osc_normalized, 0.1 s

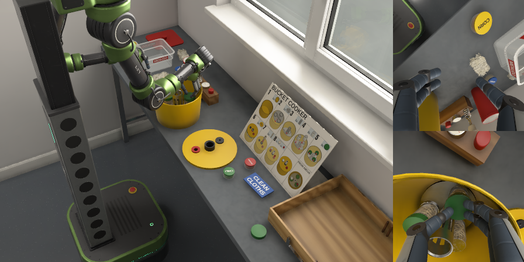R 476 22 918, 0 0 -100, 57 -82 0, 18, tips 0 -18 145, 12 17 147, -12 16 147. L 359 279 917, 34 7 -94, 64 71 28, 65, tips 0 41 145, 12 -40 147, -12 -40 147. Base. Camera -252 -1405 2152, 35 65 -68, 88 -48 -1

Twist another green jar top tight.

[0.000, 0.000, 0.000, 0.001, -0.003, -0.220, 0.72, 0.000, 0.000, 0.000, 0.000, 0.000, 0.000, 0.000, 0.000, 0.000, 0.000, 0.000, 0.000, 0.000, 0.000, 0.000, -0.03, 0.000, 0.000, 0.000, 0.000, 0.000, 0.000, 0.000, 0.000, 0.000, 0.000, 0.000, 0.000]
